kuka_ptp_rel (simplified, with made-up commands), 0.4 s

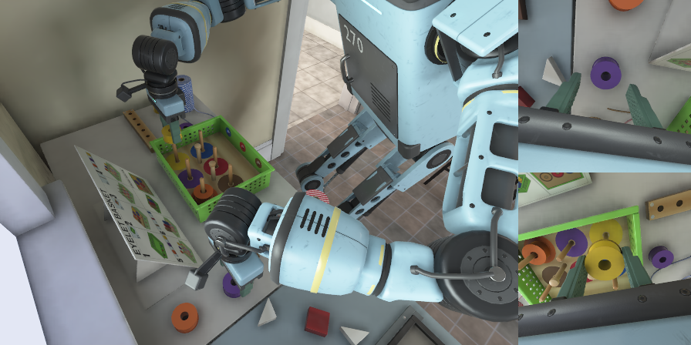R joints 99 12 -83 69 73 -86 36, 574 -50 816, 1 1 -100, 36 -93 -1, 48. L joints 71 53 -60 97 63 -85 58, 487 336 750, 0 0 -100, 35 -94 0, 65. Torso joints 412. Base. Camera 534 567 1327, -22 -63 -75, -96 26 6

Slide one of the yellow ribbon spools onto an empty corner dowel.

R: PTP_REL {A1 -1.26, A2 -0.76, A3 -2.53, A4 -2.72, A5 -0.13, A6 3.61, A7 -1.08}
R: GRIP(43.0)
L: PTP_REL {A1 -2.18, A2 -2.22, A3 -1.03, A4 -4.13, A5 -2.39, A6 3.69, A7 -1.34}
SET_torso({t1 -0.9})
